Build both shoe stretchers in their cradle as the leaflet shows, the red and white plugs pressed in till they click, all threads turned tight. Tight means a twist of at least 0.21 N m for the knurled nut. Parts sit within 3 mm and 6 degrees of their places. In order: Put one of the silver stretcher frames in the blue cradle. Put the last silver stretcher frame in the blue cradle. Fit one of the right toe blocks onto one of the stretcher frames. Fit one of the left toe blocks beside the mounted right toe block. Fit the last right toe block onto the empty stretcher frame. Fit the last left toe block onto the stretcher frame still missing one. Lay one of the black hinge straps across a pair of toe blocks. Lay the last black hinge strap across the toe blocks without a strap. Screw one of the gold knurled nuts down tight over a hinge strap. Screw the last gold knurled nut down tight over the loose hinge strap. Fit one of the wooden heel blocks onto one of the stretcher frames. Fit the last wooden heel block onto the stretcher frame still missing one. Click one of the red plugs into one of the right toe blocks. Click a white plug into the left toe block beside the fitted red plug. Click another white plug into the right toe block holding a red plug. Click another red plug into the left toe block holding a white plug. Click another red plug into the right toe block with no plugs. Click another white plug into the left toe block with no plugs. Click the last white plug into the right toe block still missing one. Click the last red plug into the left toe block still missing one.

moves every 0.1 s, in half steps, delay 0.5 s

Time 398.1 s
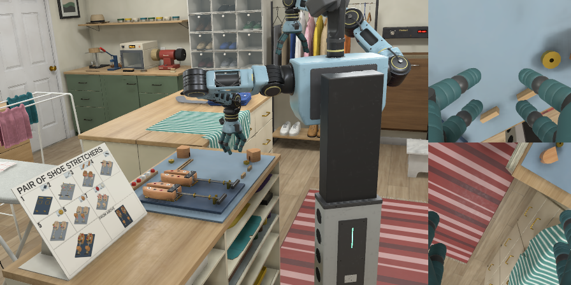C518 R586558755500600500400500491112t519434631i519566631m481566631r481434631e643530710 L521657708499600499595501532035t519526631i519475631m481474631r481525631e484577652

hold
hold
hold
hold
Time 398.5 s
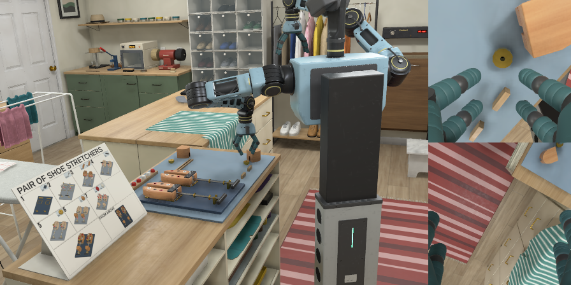C518 R586558755500600500400500491112t519434631i519566631m481566631r481434631e643530710 L528662711500600499599500514035t519526631i519475631m481474631r481525631e485585659

hold
hold
L503506504
hold
hold
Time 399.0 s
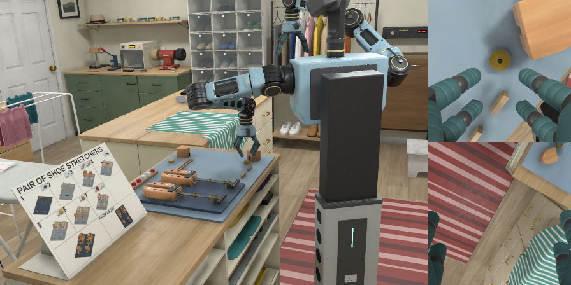C518 R586558755500600500400500491112t519434631i519566631m481566631r481434631e643530710 L528663711500600500599500513035t519526631i519475631m481474631r481525631e485585659

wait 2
L502512502
L502520502
L504534503
L503542504
L503548504
L501550504
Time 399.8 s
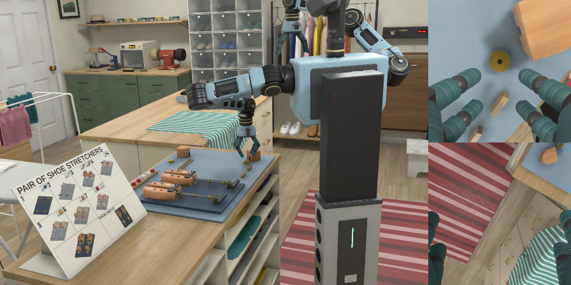C518 R586558755500600500400500491112t519434631i519566631m481566631r481434631e643530710 L528664711500600500599500513035t519526631i519475631m481474631r481525631e485585659

L502544502
L502534502t500495500i500504500m500505500r500495500
L504522503
L504516503t500495500i500504500m500505500
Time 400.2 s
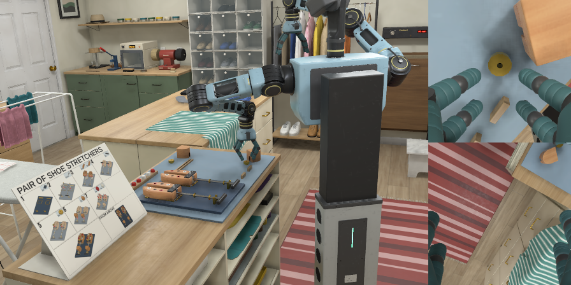C518 R586558755500600500400500491112t519434631i519566631m481566631r481434631e643530710 L528669711500600500599500513035t519526631i519475631m481474631r481525631e486588660

Lt500495500i500504500m500505500r500495500
Lt500501500i500504500
Lt500498499i500504499m500504499r500497499
Lt500492497i500512496m500512496r500489496
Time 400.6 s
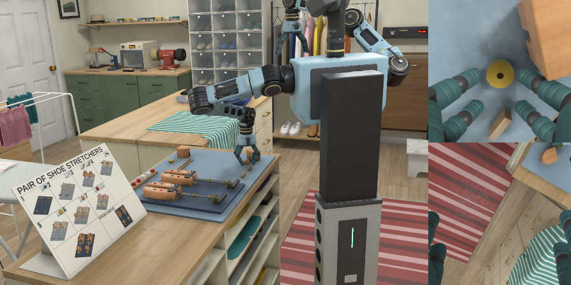C518 R586558755500600500400500491112t519434631i519566631m481566631r481434631e643530710 L528675711500600500599500513029t519522631i519477631m481478631r481522631e486590661

Lt500486495i500520492m500519492r500482492
Lt500485494i500521491m500518491r500482492
L502500502t500485495i500522491m500512494
L502492502r500492497
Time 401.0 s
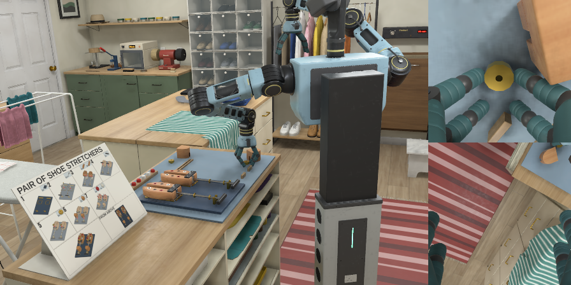C518 R586558755500600500400500491112t519434631i519566631m481566631r481434631e643530710 L528675711500600500599500513025t519520631i519479631m481483631r481517630e486590661

L502478502t500487496i500522492m500507497
L501458504i500521492r500493497
L501438504500496502500t500488496i500519493m500506498r500495498
L496414501500484500500t500489497i500517494m500504499r500496499
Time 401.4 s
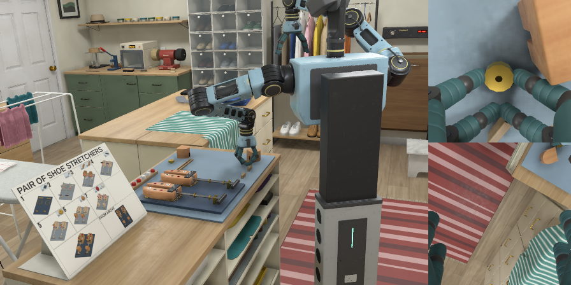C518 R586558755500600500400500491112t519434631i519566631m481566631r481434631e643530710 L529676711500600500599500513021t519518630i519480630m481495626r481506626e486590661

L484400498500466500500t500491497i500516495m500503499r500498499
L463414489500432500500i500514495m500501499r500499499
L444440479498400500500t500493498i500513496m500500499r500501500
L430470468498374500500i500511496m500499500
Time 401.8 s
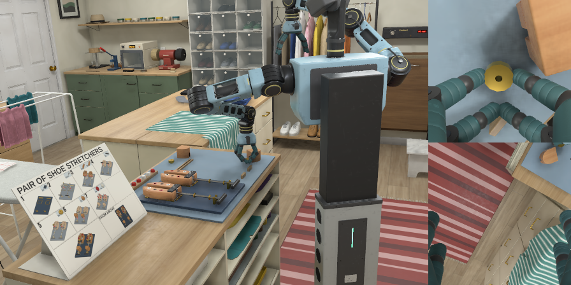C518 R586558755500600500400500491112t519434631i519566631m481566631r481434631e643530710 L528668711500600500599500514021t519518630i519480631m481494627r481506627e486588660

L422488463498362500500t500494499i500511497m500499501r500501501e504408410
L421496459498356500500t500493498i500512496e512414413
L423500454498356500500e516416409
L426500448498356500500t500493498i500511497m500499500r500501500e523420416
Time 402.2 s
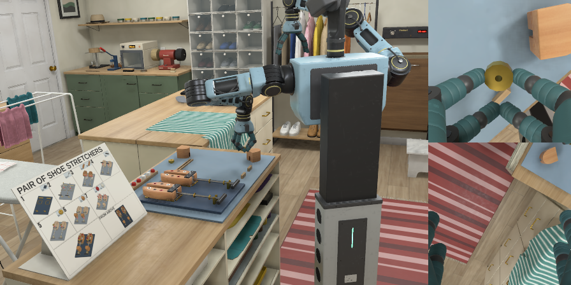C518 R586558755500600500400500491112t519434631i519566631m481566631r481434631e643530710 L524656709500600501591500541022t519518630i519480631m481493627r481507627e484578654

L429502442498356502500t500494498i500509497m500498500r500502500e527424417
L433502439498354502500t500495499i500508498m500497501r500503501e531430419
L436502437500354502500
L442502436500354500500i500510497m500499500r500500501
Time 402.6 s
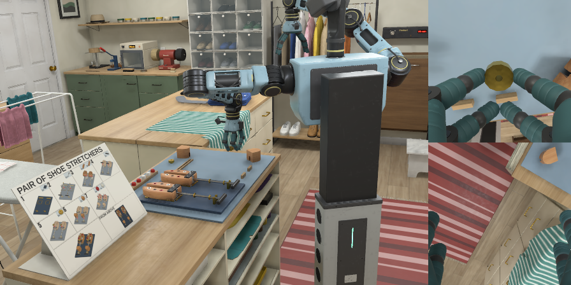C518 R586558755500600500400500491112t519434631i519566631m481566631r481434631e643530710 L510654701501600500529500596022t519519631i519480631m481492628r481509628e484567643

L442502436498356500500t500494498m500501500r500499500
L442502438498356500500i500509497m500501500r500500499
L437502443498356500500t500495498m500499500r500501500e535464446
L434502447498356500500i500507498r500502501e533470452
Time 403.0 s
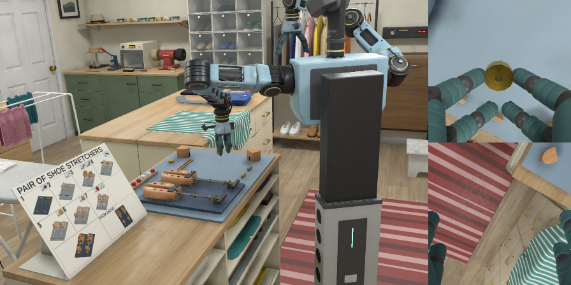C518 R586558755500600500400500491112t519434631i519566631m481566631r481434631e643530710 L500654693500600500462500593023t519519631i519480631m481490629r481511629e488558633

L432502449498356500500i500508498r500501501e528480457
L430502448498356502500t500493498i500511496m500502499r500498499e525482463
L430502448498356502500t500492498i501513496m500505499r500495498
L430502448498356502500i501514496
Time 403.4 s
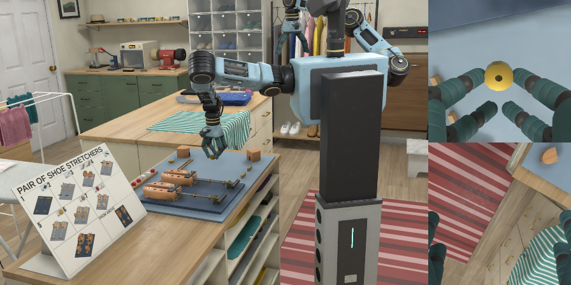C518 R586558755500600500400500491112t519434631i519566631m481566631r481434631e643530710 L489654681500600501405500530023t519519631i519480631m481490629r481511628e492551626

L430502448498356500500t499492498m500504499r500496499
L430502448500356500500i501512496m500501500r500499500e513496481
L434500451500360502500t500494498i501510497m500498501r500502501e510500483
L445500460500384502500t500496499i501507498m500495502r500504502
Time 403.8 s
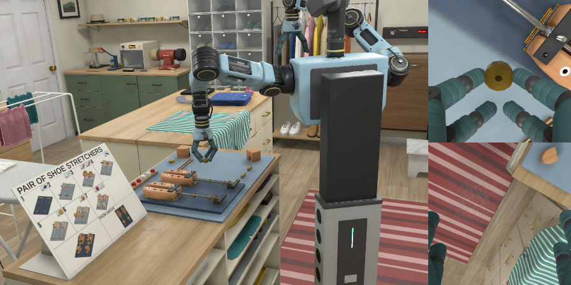C518 R586558755500600500400500491112t519434631i519566631m481566631r481434631e643530710 L478654673500600500411500455022t519518631i519480631m481492628r481509628e496549621

L461502473498416502500t500497499i501506498m500494501r500506501
L480510485498450500500i501505499m500494502r500506502
L493516495t500497499i501504499m500496501
L500516500t500494499i501508498m500501500r500499500
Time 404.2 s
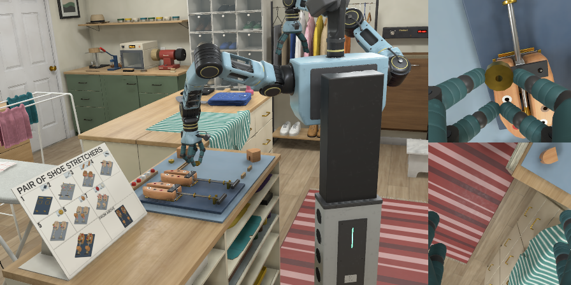C518 R586558755500600500400500491112t519434631i519566631m481566631r481434631e643530710 L467654664500600500467500406022t519519631i519480631m481492628r481509628e497547619

Lt500493498i501512496m500506498r500494498
hold
L503502504500500502500i501511497m500503499r500497499
Lt500495499i501508498m500499501r500501501
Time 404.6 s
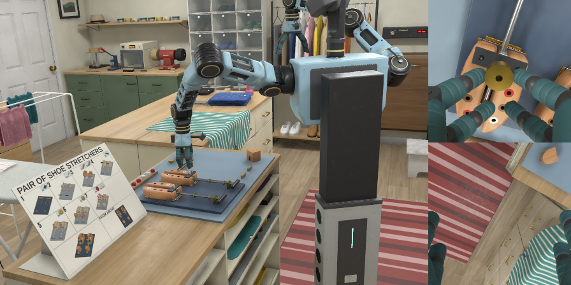C518 R586558755500600500400500491112t519434631i519566631m481566631r481434631e643530710 L463655661500600500495500400024t518519631i519479631m481487630r481514630e497547619

Lt500496499i501507498m500496501r500504501
L503502504500500500500t500497499i500506498m500495501r500505501
Lt500497499i500505499m500496501r500504501
Li500504499m500497501r500503501
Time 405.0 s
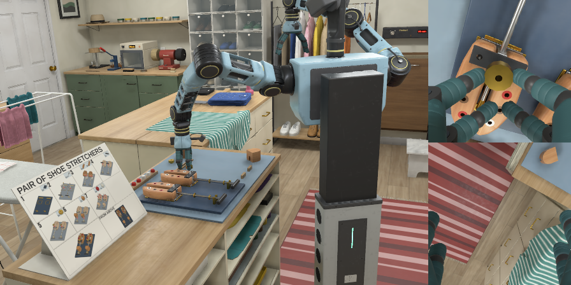C518 R586558755500600500400500491112t519434631i519566631m481566631r481434631e643530710 L462656661500600500496500400022t518519631i519480631m481491628r481509628e497547620

Lt500495499i500508498m500502500r500498500
L506508503t500494498i500510497m500503499r500497499
L506516503
L504520503t500496499i500508498m500501500r500499500
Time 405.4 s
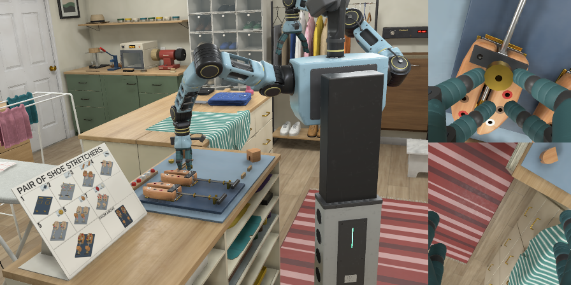C518 R586558755500600500400500491112t519434631i519566631m481566631r481434631e643530710 L462657661500600500496500400023t518519631i519479631m481487630r481514630e497547620

L503518504i500507498m500499500r500501500
L503518504t500497499i500506498
L503516504m500497501r500503501
L506514503i500505499
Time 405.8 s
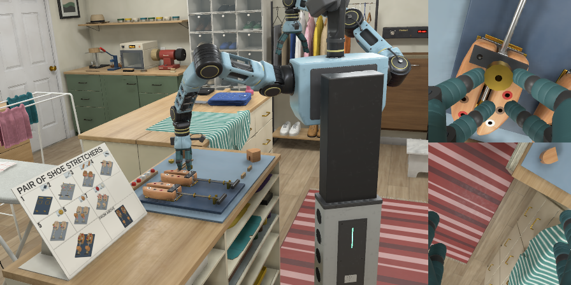C518 R586558755500600500400500491112t519434631i519566631m481566631r481434631e643530710 L462658661500600500496500400023t518518631i519479631m481489629r481512629e497547620

Lt500496499i500507498m500500501r500499500
Lt500495499i500509498m500503499r500497499
L503504504
hold
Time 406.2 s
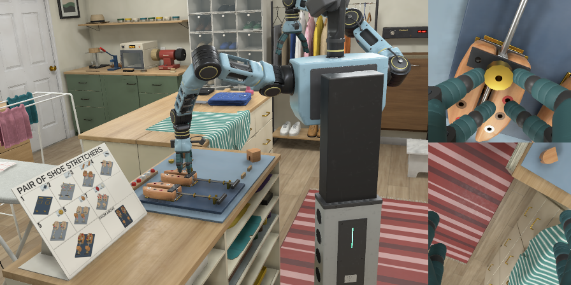C518 R586558755500600500400500491112t519434631i519566631m481566631r481434631e643530710 L462660661500600500496500400023t519519631i519480631m481488629r481513630e495549621

Lt500496499i500507498m500499500r500501500
L503504504500504500500t500497500i500505499m500497501r500503501
L505504509500532500500i500504499r500504501
L506504515500566500500t500498499m500497501e500518486
L510502519500604500500i500503499e498524488
L513502522500630500500t500498499m500498500e500520484
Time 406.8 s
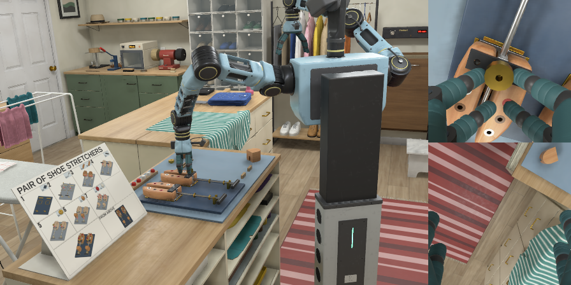C518 R586558755500600500400500491112t519434631i519566631m481566631r481434631e643530710 L462661661500600500496500400022t518519631i519480631m481489629r481512629e495549622

L517500522500644502500t500497499i500505499m500501500r500499500e500520488
L521500521500652502500t500494498i500509497m500505498r500495498e499518490
L524500517500654502500t500493498i500512497m500507498r500493498e502514488
L526500514500654500500r500495498e504512486
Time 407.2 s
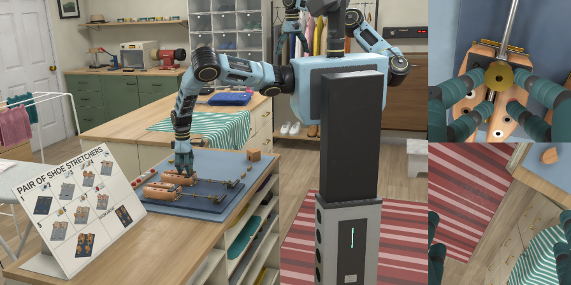C518 R586558755500600500400500491112t519434631i519566631m481566631r481434631e643530710 L463661662500600500470500405022t519519631i519480631m481486630r481515630e495550621

L527500508500654500500i500510497m500502499e506508485
L530502502498654500500t500496499i500508498m500499501r500502501e509504481
L527502497498654500500t500497499i500506498m500496501r500504501e509504481
L527502494498656500500i500505499m500495502r500505502e511502479
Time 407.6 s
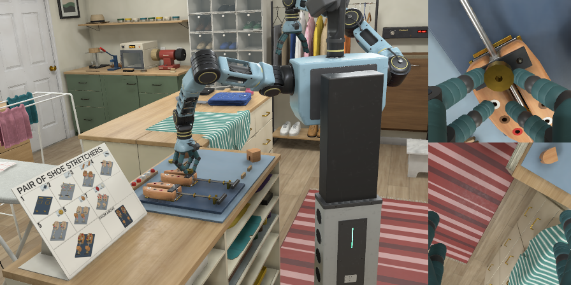C518 R586558755500600500400500491112t519434631i519566631m481566631r481434631e643530710 L465661665500600500411500454021t519518631i519480631m481489629r481512629e495552620

L524500489500656500500t500498499i500504498e513500478
L520500485500656500500t500498500i500504499m500497501r500503501e515498476
L515502482500654500500e515498476
L511502479500654500500t500496499i500507498m500501499r500499500e515500478
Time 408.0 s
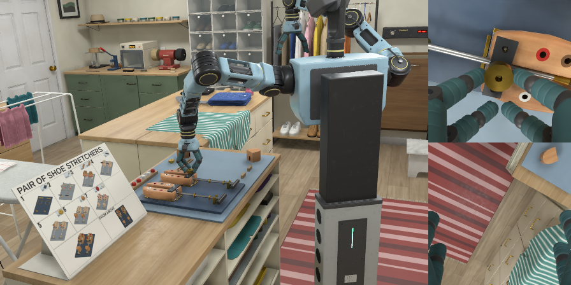C518 R586558755500600500400500491112t519434631i519566631m481566631r481434631e643530710 L468661665500600500406500535022t519518631i519480631m481490629r481511629e495553619

L507502481500654500500e515500476
L501502480500656500500t500497499i500506498m500501500r500499500e513502480
L496500481500656500500i500505498m500499500r500501500e513504480
L492500483500656500500i500504499e511508481
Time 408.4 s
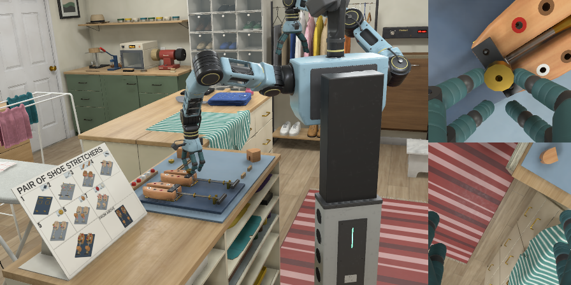C518 R586558755500600500400500491112t519434631i519566631m481566631r481434631e643530710 L471661662500600500472500596023t519519631i519480631m481486630r481515630e497552616

L488500486500654500500e508510483
L485502490500654502500i500506498r500499500e506514485
L483502494500654502500t500496499i500508498m500502500r500498500e504516486
L480500497500656502500m500503499r500497499e502520488
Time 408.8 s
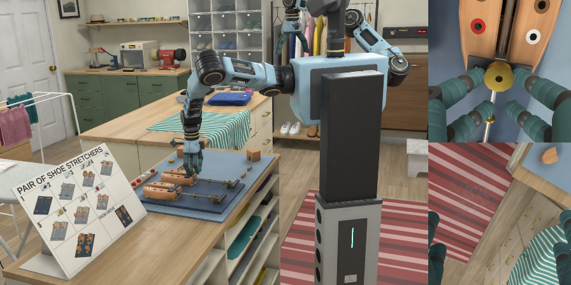C518 R586558755500600500400500491112t519434631i519566631m481566631r481434631e643530710 L471661659500600500543500590022t519519631i519480631m481487630r481514630e499551614

L479500503498656500500e499520490
L481500510498654500500i500507498m500501500r500499500e497526492
L482500512500642500500i500506498m500499500r500501500e494520499
L486500514500624500500t500497499i500505499m500498501r500503501e497520496
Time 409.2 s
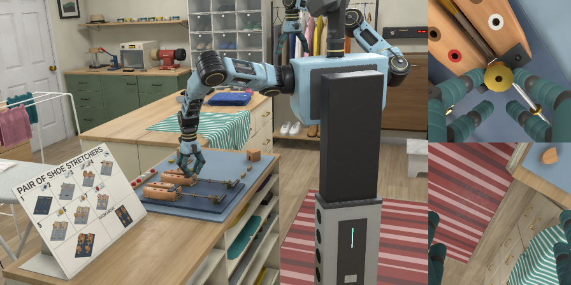C518 R586558755500600500400500491112t519434631i519566631m481566631r481434631e643530710 L468661656500600500598500519022t519519631i519480631m481487630r481513630e500552612

L492500511500586502500i500504499m500497501
Lt499498499i500503499r500503501
Li500504499
Lt500497499i500505498r500500499
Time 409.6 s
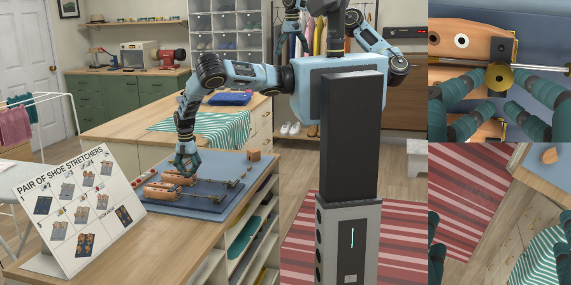C518 R586558755500600500400500491112t519434631i519566631m481566631r481434631e643530710 L465661657500600500587500450022t519519631i519480631m481488629r481512629e499555612

L504500503500502500500t500495499i500508498m500503499r500496499
Lt500493498i500510497m500506498r500494498
Lt500493498i500511496m500507498r500494498
Lt500494498i500510497m500503499r500497499
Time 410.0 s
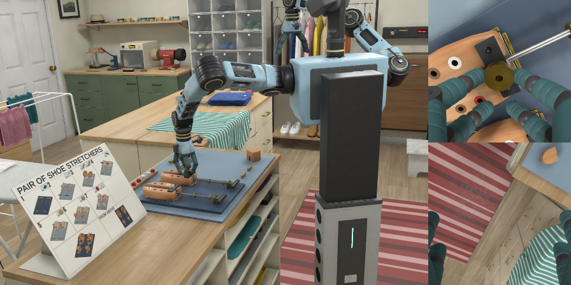C518 R586558755500600500400500491112t519434631i519566631m481566631r481434631e643530710 L463661658500600500563500422023t518519631i519480631m481486630r481515630e498556612

L503502504500502500500t500496499i500507498m500499500r500501500
L503502504500504500500t500499500i500502500
L503502504500500500500t500501500i500499500m500497501r500503501e504518488
L506500501498472500500t500503500i500497500m500496501r500504501e506516485
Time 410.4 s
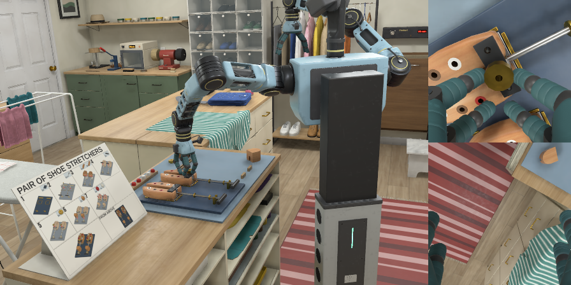C518 R586558755500600500400500491112t519434631i519566631m481566631r481434631e643530710 L463661658500600500562500422022t519518631i519480631m481490629r481511629e499556612

L510500497498438500500t500505500i500495500m500494501r500506501
L517500494500400500500t500505500i500495500m500490501r500509501
L521500493500374500500t500502500i500499500m500491501r500508501e510496489
L525500495500360500500m500493501r500506501e510496489
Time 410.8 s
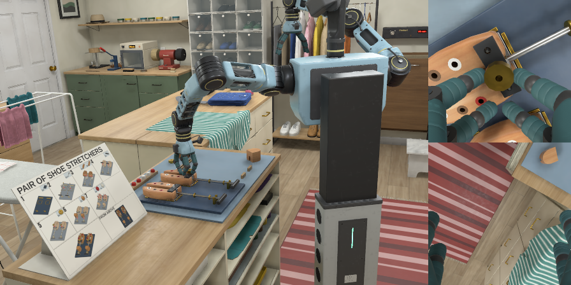C518 R586558755500600500400500491112t519434631i519566631m481566631r481434631e643530710 L463661658500600501562501421024t519519631i519479632m481490629r481511629e499556612

L526500499500352500500m500496501r500504501e510496489
L528502504500350500500e507496493
L527502508500348500500e504496497
L524502513500348500500m500499500r500501500e500500502
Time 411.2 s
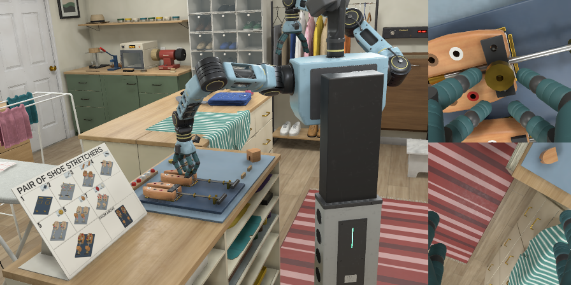C518 R586558755500600500400500491112t519434631i519566631m481566631r481434631e643530710 L465661657500600500589500454033t519524631i519475632m481481630r481519630e499556611

L524502517500348500500e500500500
L519502521500350500500m500499500e498502502
L517502524500350500500e496504503
L513500526500348498500e493506507
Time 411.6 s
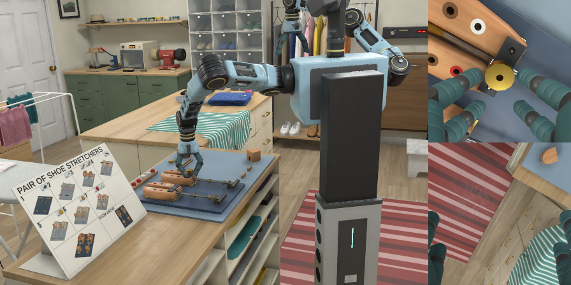C518 R586558755500600500400500491112t519434631i519566631m481566631r481434631e643530710 L468661656500600500595500531032t519524631i519476632m481477631r481523631e500554610

L508500527500348498500e493508507
L502502529500348500500e491510509
L498502528498348500500e491512507
L493502525498348500500e491512507
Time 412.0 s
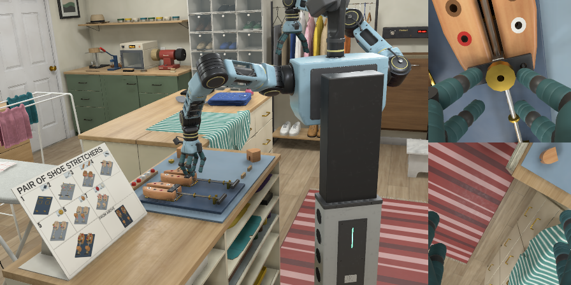C518 R586558755500600500400500491112t519434631i519566631m481566631r481434631e643530710 L471661659500600500534500594032t519524631i519476632m481476631r481523631e500554612

L491502521500348500500e493510505
L487502519500350500500e493510505
L484502516500350500500e493508507
L480500512500350500500e496508503
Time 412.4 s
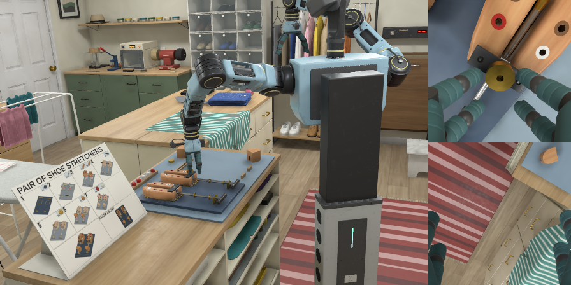C518 R586558755500600500400500491112t519434631i519566631m481566631r481434631e643530710 L471661663500600500455500589032t519524631i519476632m481476631r481523631e498555614

L479500505500348500500e495508505
L480500501498348500500e498504502
L482502496498348500500e500502498
L485502492500348500500e500502500
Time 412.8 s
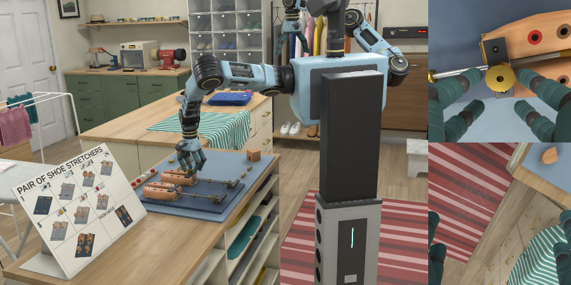C518 R586558755500600500400500491112t519434631i519566631m481566631r481434631e643530710 L469661665500600500408500539032t519524631i519476632m481476631r481523631e496556615

L485502488500350500500e503498496
L490500485500348500500e505496495
L494500481500352500500t500499500i500502500m500501500e505496495
L498500482498362500500t500495499i500508498m500506499r500494499e507494491
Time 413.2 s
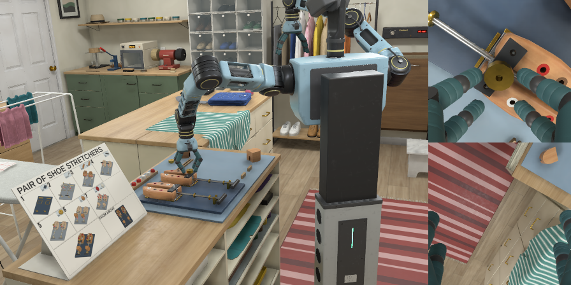C518 R586558755500600500400500491112t519434631i519566631m481566631r481434631e643530710 L465661665500600500409500459032t519524631i519476632m481476631r481523631e495556617

L502502484498380500500t500495500i500506500m500505500r500496500e505496493
L503502490498418500500t500495500i500504500m500504500r500496500
L502502498500464500500t500498499i500503499m500502499
L503502506500520500500t500493497i500512495m500510496r500490496
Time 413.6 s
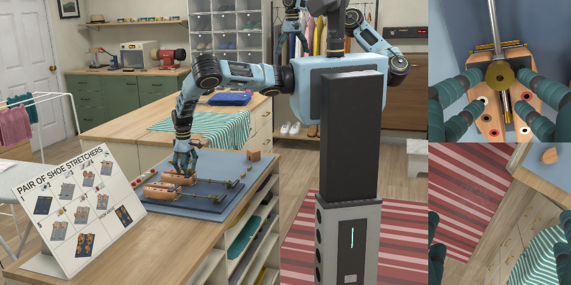C518 R586558755500600500400500491112t519434631i519566631m481566631r481434631e643530710 L462661662500600501476501403030t519523631i519477631m481477631r481523631e496554617

L504502515500566500500t500488495i500521491m500518493r500482493
L507500521500608500500t500487495i500522491m500518493r500482492e496520497
L509500525500636500500t500486495i500523491m500513495r500487495e497520496
L515500526500652500500i500522491m500507497r500493497e499520492
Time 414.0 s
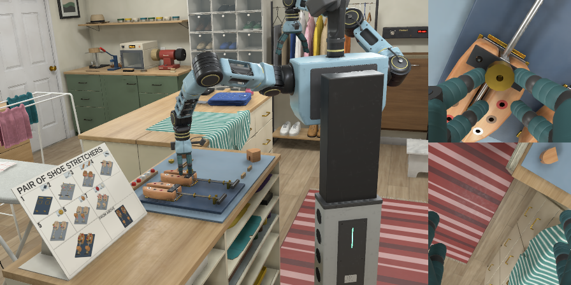C518 R586558755500600500400500491112t519434631i519566631m481566631r481434631e643530710 L462661660500600500517500401023t519519631i519480631m481482630r481519631e496553617

L519500523500658502500t500487496i500520492m500505498r500494498e499516494
L524500519500660502500t500488497i500519493m500504499r500496499e501512492
L526500516500660500500t500490497i500517494m500503499r500497499e503508492
L529502510498662500500t499491497i500515495m500501500r500499500e506504489
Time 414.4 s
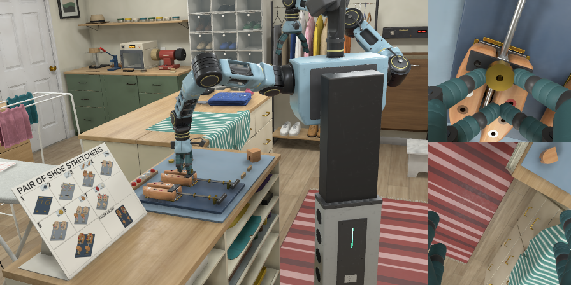C518 R586558755500600500400500491112t519434631i519566631m481566631r481434631e643530710 L463661663500600500463500407020t519518630i519482631m481494626r481506626e496554617

L529502506498662500500t499493498i500512496m500498501r500502501e508502485
L530502500500662500500t500495499i500510497m500496502r500504502e511502481
L529502494500660500500t500496499i500508498m500495502r500505502e513500480
L526502489500660500500t500496499i500507498m500495502r500505502e513498481
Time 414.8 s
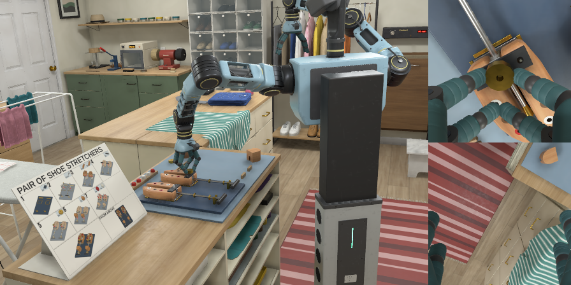C518 R586558755500600500400500491112t519434631i519566631m481566631r481434631e644530710 L465661665500600500406500467020t519518631i519482631m481494627r481507627e495556617

L522502485500662500500t500497499i500506498m500495501r500505501e515496480
L517502482498662500500i500505499e515496480
L513502480498662500500t500496499i500506498m500498500r500502500e515496480
L507502479498662500500t500493498i500510497m500503499r500497499e515498480
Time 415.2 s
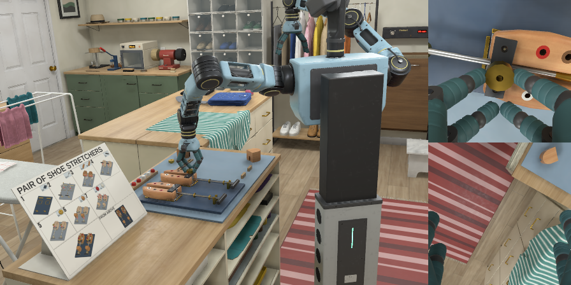C518 R586558755500600500400500491112t519434631i519566631m481566631r481434631e643530710 L469661665500600500409500541021t519519631i519481631m481491628r481510628e496556615

L503502478500662500500t500491497i500514495m500507497r500493497e515498480
L497502479500662500500t500490497i500515495m500508497r500492497e512502483
L492502481500662500500t500491497i500514495m500505498r500495498e510506485
L486502484500660500500t500492498i500513496m500501500r500499500e508508487
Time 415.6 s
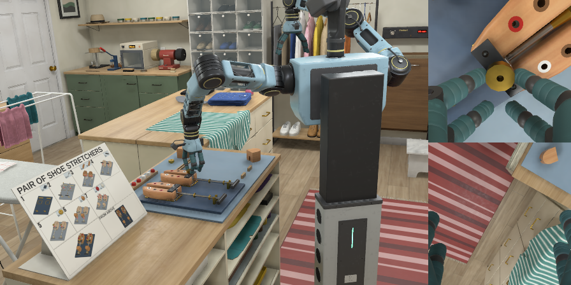C518 R586558755500600500400500491112t519434631i519566631m481566631r481434631e643530710 L471661661500600500483500599022t519519631i519481631m481486629r481514629e498555613

L483502488500660500500t500493498i500511496m500498501r500502501e506510489
L481502493500662500500t500494498i500510496m500497501r500503501e503514490
L478502499498662500500t500495498i500509497m500496501r500504501e501516490
L479502505498662502500t500495499i500508498e497520496
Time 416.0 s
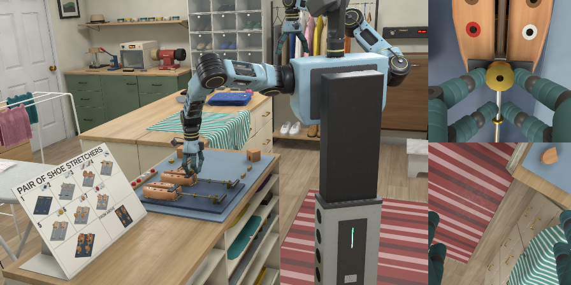C518 R586558755500600500400500491112t519434631i519566631m481566631r481434631e643530710 L470661658500600500564500577021t519519631i519482631m481493627r481508627e500554611

L479502509500660502500t499494498i500509497m500499500r500501500e494522499
L482502512500648500500t499491497i500514495m500504499r500496499e494518501
L486502514500630500500t500490497i500515495m500506498r500494498e494518501
L492500511500590500500i500516494e496514501
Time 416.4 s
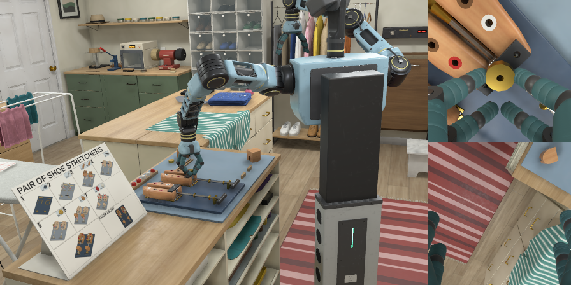C518 R586558755500600500400500491112t519434631i519566631m481566631r481434631e643531710 L467661656500600500600500501021t519519631i519482631m481490628r481511628e500555610

Lt500491497i500515495r500498499e498510500
Lt500492497i500513495m500499500r500501500
Lt500493498i500511496m500498501r500502501
Lt500494498m500497501r500502501
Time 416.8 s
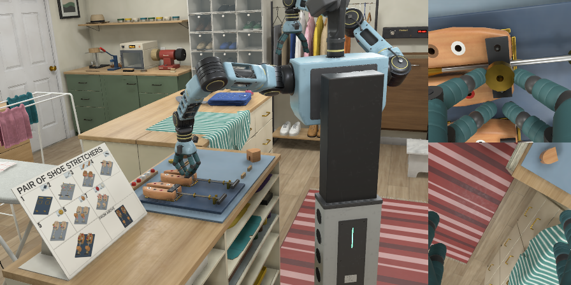C518 R586558755500600500400500491112t519434631i519566631m481566631r481434631e643530710 L464661657500600500577500437021t519519631i519482631m481492627r481509627e499557611

Lr500502501
Lt500495499i500508498
L503500504498504502500t500498500i500503499m500501500r500499500e506526483
L503502504498500502500t500501500i500499500m500500499r500500499e512542471
